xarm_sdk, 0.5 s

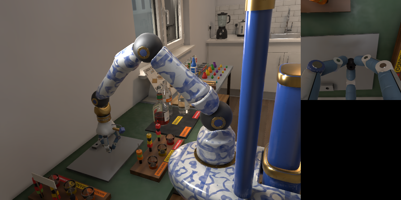R 522 82 121, 1 0 -100, 50 86 0, 15, tips 0 -15 146, 13 8 146, -13 8 146. Base. Camera -103 709 707, 48 -79 -39, -87 -48 -9
arm.set_servo_cartesian([521.8, 82.1, 120.8, 179.8, 0.8, 149.8])
arm.set_gripper_position(87)
arm.move_thumb(0.0, -15.5, 146.2)
arm.move_index(13.2, 7.7, 146.2)
arm.move_middle(-13.1, 7.7, 146.1)
base.move(0.0, 0.0, 0.0)

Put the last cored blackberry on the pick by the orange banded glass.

arm.set_servo_cartesian([429.7, 31.5, 165.0, 180.1, 0.4, 150.3])
arm.set_gripper_position(2)
arm.move_thumb(0.0, -13.3, 145.3)
arm.move_index(8.8, 5.3, 144.1)
arm.move_middle(-8.8, 5.3, 144.1)
base.move(0.1, 0.1, 0.0)
